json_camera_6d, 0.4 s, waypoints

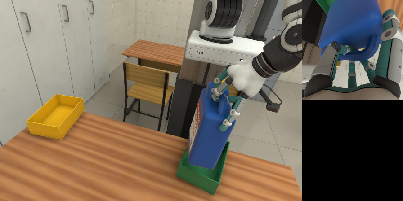R 198 -10 574, -46 46 76, -84 -50 -21, 0, tips 0 -14 143, 98 -31 141, 6 -3 143, -4 1 144, -92 -29 143. Camera 649, 9 -82 -56
{"arm": {"position": [0.198, -0.010, 0.574], "rotation": [-0.281, 0.735, -0.617, -0.841, -0.498, -0.211], "gripper": 0.000, "thumb": [0.000, -0.014, 0.143], "index": [0.098, -0.031, 0.141], "middle": [0.006, -0.003, 0.143], "ring": [-0.004, 0.001, 0.144], "little": [-0.092, -0.029, 0.143]}}

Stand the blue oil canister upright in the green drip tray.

{"arm": {"position": [0.244, -0.026, 0.593], "rotation": [-0.577, 0.637, -0.511, -0.756, -0.653, 0.040], "gripper": 0.019, "thumb": [0.000, 0.011, 0.125], "index": [0.092, -0.030, 0.144], "middle": [-0.013, -0.017, 0.124], "ring": [0.013, -0.018, 0.124], "little": [-0.090, -0.030, 0.145]}}
